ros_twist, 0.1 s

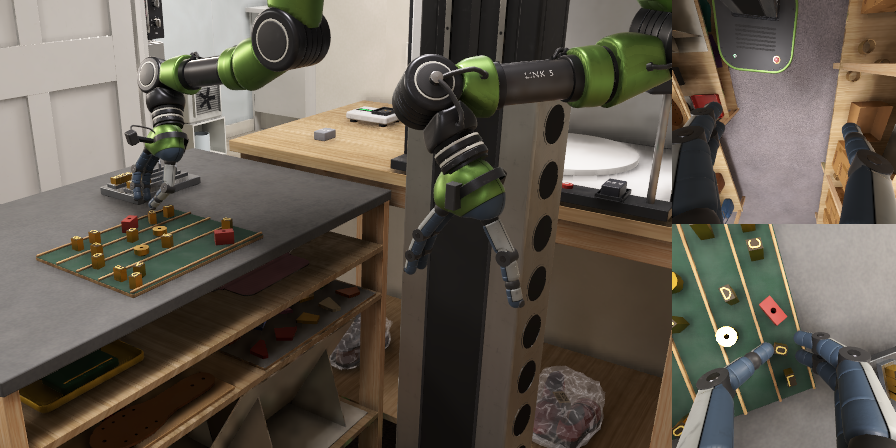R 192 -558 63, 31 -19 -93, -6 -98 18, 22, tips 0 -20 145, 12 19 146, -12 20 146. L 224 189 139, 0 0 -100, 0 100 0, 126, tips 0 75 145, 12 -74 147, -12 -74 147. Base. Camera 955 643 533, -69 -63 -36, -68 74 0

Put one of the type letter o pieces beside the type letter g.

right_twist: {linear: {x: 0.001, y: -0.003, z: -0.010}, angular: {x: 0.00, y: 0.00, z: 0.00}}
right_gripper: {position: 0.022}
right_thumb: {thumb_x: 0.000, thumb_y: 0.000, thumb_z: 0.000}
right_index: {index_x: 0.000, index_y: 0.000, index_z: 0.000}
right_middle: {middle_x: 0.000, middle_y: 0.000, middle_z: 0.000}
left_twist: {linear: {x: 0.000, y: 0.000, z: 0.000}, angular: {x: 0.00, y: 0.00, z: 0.00}}
left_gripper: {position: 0.126}
left_thumb: {thumb_x: 0.000, thumb_y: 0.000, thumb_z: 0.000}
left_index: {index_x: 0.000, index_y: 0.000, index_z: 0.000}
left_middle: {middle_x: 0.000, middle_y: 0.000, middle_z: 0.000}
cmd_vel: {linear: {x: 0.000, y: 0.000}, angular: {z: 0.00}}
